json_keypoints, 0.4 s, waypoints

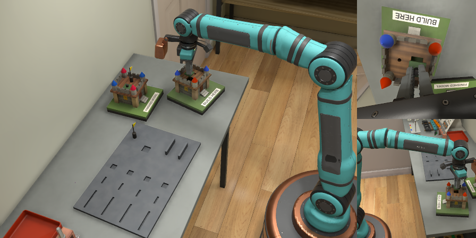R 652 -335 141, 0 0 -100, 11 99 0, 10. Camera 491 995 1214, 11 -69 -71, -99 -12 -4
{"arm": {"points": [652.6, -335.4, 260.9, 650.6, -349.9, 140.9, 653.8, -320.3, 141.0]}}

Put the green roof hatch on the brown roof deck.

{"arm": {"points": [651.1, -336.2, 249.8, 650.6, -346.1, 129.8, 652.8, -326.2, 129.9]}}
